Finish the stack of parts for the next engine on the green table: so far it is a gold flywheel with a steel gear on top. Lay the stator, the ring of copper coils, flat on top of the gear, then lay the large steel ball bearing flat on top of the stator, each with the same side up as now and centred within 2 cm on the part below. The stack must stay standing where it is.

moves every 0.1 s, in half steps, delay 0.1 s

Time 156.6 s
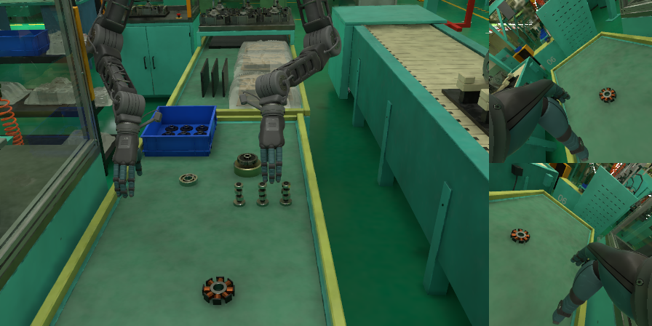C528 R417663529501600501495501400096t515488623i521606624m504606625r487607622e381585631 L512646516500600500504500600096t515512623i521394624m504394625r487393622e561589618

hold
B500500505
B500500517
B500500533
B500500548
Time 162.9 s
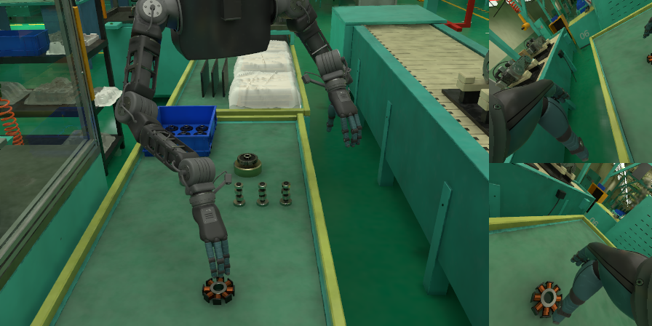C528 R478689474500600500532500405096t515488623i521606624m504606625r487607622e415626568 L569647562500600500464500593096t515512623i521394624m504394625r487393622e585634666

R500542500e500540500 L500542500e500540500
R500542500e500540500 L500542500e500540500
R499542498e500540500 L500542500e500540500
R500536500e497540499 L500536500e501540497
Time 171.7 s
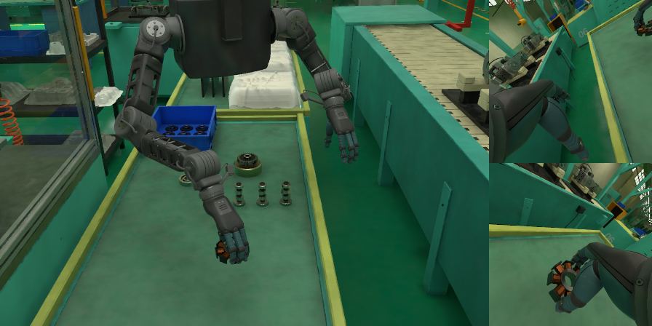C528 R486684483500600500555500417080t515501625i521597626m504596625r487592622e413636571 L568660569500600500465500594096t515512623i521394624m504394625r487393622e586649672

B454519492
B449522491
B444523490
B439523490
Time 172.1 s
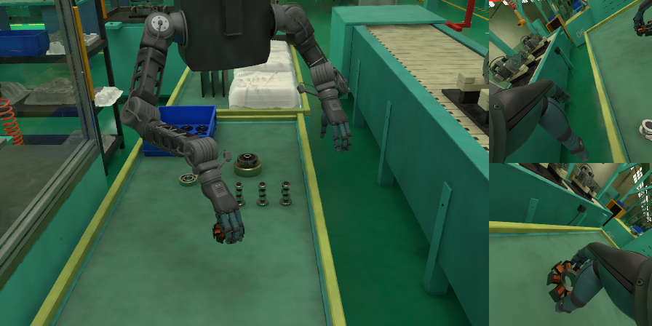C528 R483685507500600500553500415080t515501625i521597626m504596625r487592622e412636596 L567660590500600500468500595096t515512623i521394624m504394625r487393622e587649692

B437524489
B437524489
B438523489
B440521490
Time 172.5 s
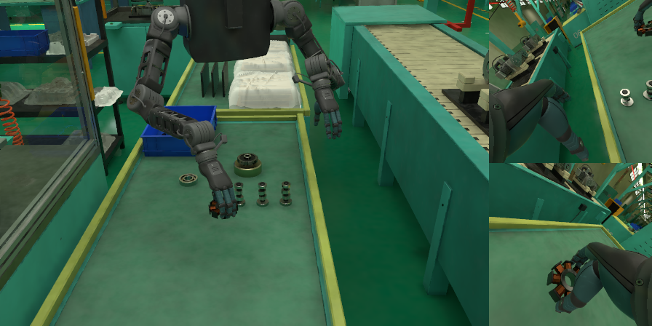C528 R479685537500600500550500413080t515501625i521597626m504596625r487592622e410636628 L565661617500600500471500596096t515512623i521394624m504394625r487393622e588649718

B445519491
B451517492
B458514493
B465511494
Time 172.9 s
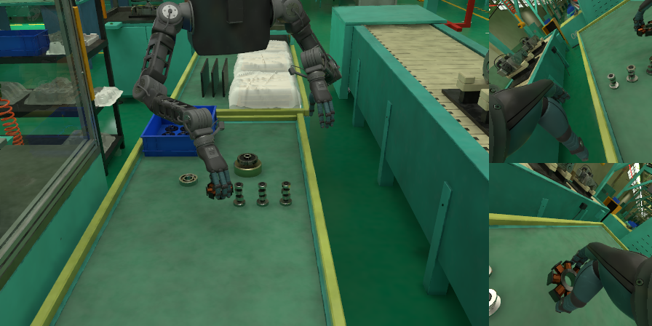C528 R475685560500600500548500412080t515501625i521597626m504596625r487592622e409636653 L564661638500600500473500596096t515512623i521394624m504394625r487393622e589649739

B474508496
B485505497
hold
hold
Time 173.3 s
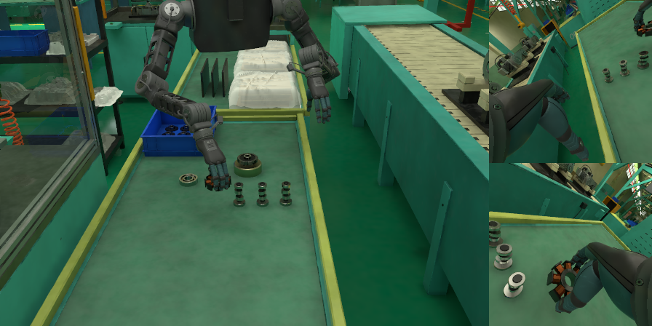C528 R474685568500600500547500412080t515501625i521597626m504596625r487592622e408636662 L563661646500600500474500597096t515512623i521394624m504394625r487393622e590649746

hold
hold
hold
hold
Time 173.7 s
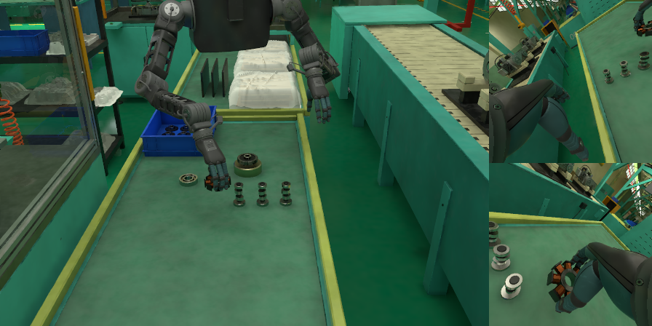C528 R474685568500600500547500412080t515501625i521597626m504596625r487592622e408636661 L563661645500600500474500597096t515512623i521394624m504394625r487393622e590649745

hold
R505498516
R513500538
R520502563500498500500
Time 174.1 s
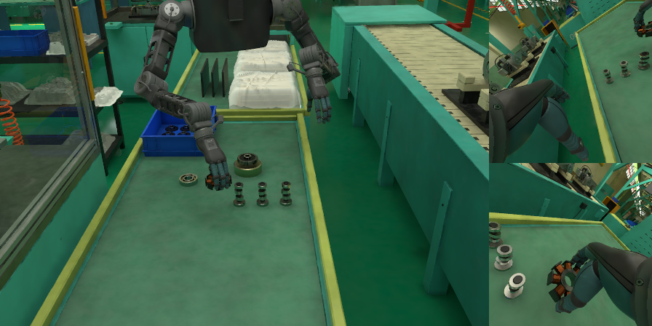C528 R475685571500600500547500412080t515501625i521597626m504596625r487592622e407637663 L563660645500600500474500597096t515512623i521394624m504394625r487393622e590649745

R524502581500494500500
R530502594500492500500
R532504600500492500500
R534504602500492500500
